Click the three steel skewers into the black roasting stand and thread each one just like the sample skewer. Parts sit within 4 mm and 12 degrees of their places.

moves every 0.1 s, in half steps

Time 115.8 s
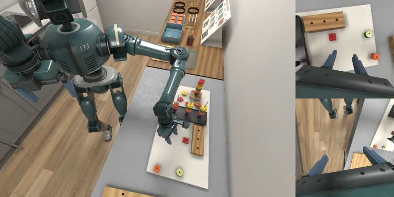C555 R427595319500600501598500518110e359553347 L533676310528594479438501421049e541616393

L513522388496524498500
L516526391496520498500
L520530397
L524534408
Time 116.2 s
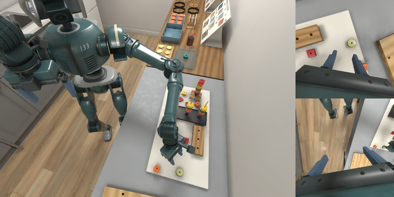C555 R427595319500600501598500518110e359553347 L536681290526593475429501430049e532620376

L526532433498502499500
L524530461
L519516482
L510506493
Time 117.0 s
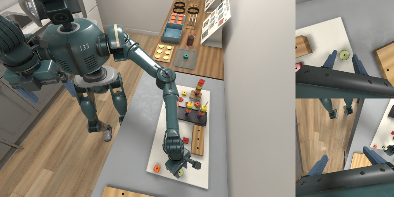C555 R427595319500600501598500518110e359553347 L541688278526593474428500431049e523624366

L497546501
L501528498
hold
hold
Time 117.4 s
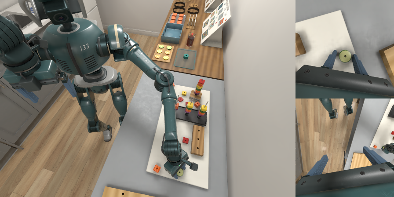C555 R427595319500600501598500518110e359553347 L541696278526593474428501431049e522627365

L500500500
L500500500500500500481
hold
hold
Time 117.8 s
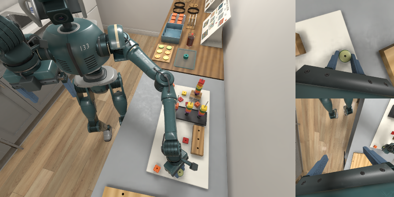C555 R427595319500600501598500518110e359553347 L540696278526593474428501431034e522627366

hold
hold
hold
L500494500
L500482500
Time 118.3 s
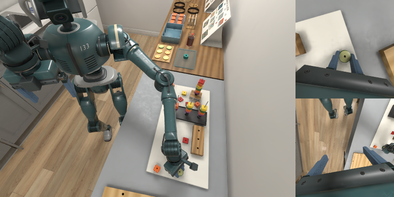C555 R427595319500600501598500518110e359553347 L540696278526593474428501431032e522627366

L494466513
L481454537
L477446562501498498500
L483442578500496500500
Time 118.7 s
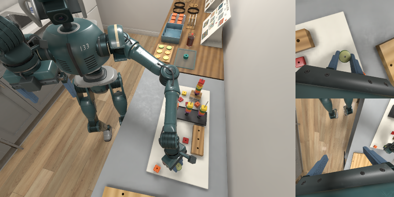C555 R427595319500600501598500518110e359553347 L537686284527593474428501430032e529622373

L493442589500490500500e555464577
L498444591502484501500
L500446592502478501500
L502446593502476501500
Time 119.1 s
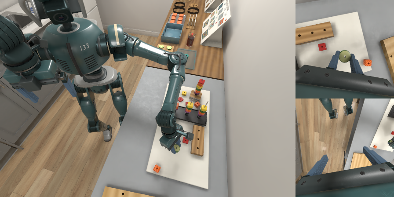C555 R427595319500600501598500518110e359553347 L536675303530592476436501423032e539616389

L504444594502476501500
L504444594502474501500
L504446594502474501500
L504446594502474501500
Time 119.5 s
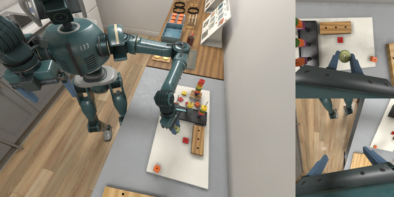C555 R427595319500600501598500518110e359553347 L537664320533592481448501414032e544612403

L506446595500474500500
L506448595500476500500
L505450596502478501500
L503450596502480501500
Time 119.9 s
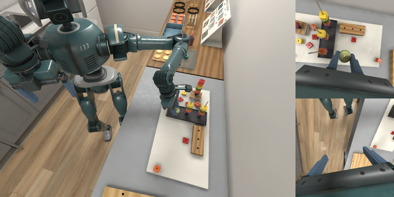C555 R427595319500600501598500518110e359553347 L537653339536592486464500407032e545610418

L503458596502484501500
L504468594
L502486582
L502504560
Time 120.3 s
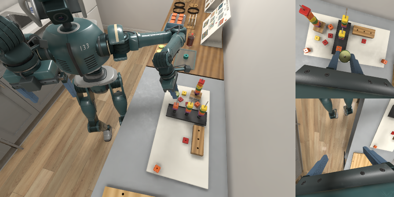C555 R427595319500600501598500518110e359553347 L538645360537592490472500404032e544609435

L500512535
hold
hold
hold
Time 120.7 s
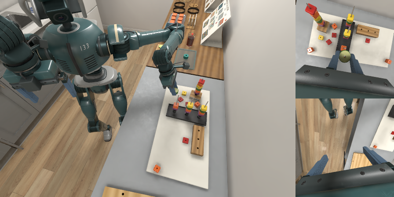C555 R427595319500600501598500518110e359553347 L538647365537592490472501404032e542609440

L520504494501500503500
L537506490e501506503
L535510491e501506503
L518512495e501502503
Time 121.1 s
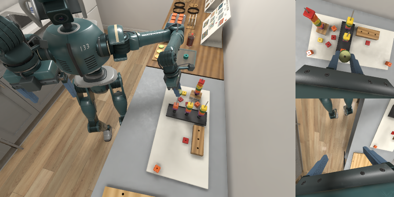C555 R427595319500600501598500518110e359553347 L543648364536593491472501404032e542610440

L505516498e500498500
L500522500e500500504
L500526500e498502504
L500534500
